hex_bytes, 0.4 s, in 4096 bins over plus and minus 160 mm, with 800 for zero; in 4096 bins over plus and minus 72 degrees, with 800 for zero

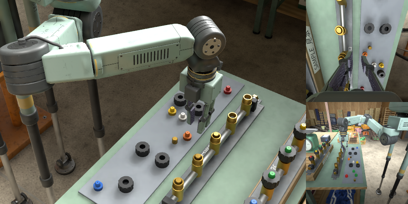R 106 802 777, 0 100 0, -83 0 56, 24. Camera 916, 0 69 72, 100 0 0

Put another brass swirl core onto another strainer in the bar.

873A289698097F59A9CD3
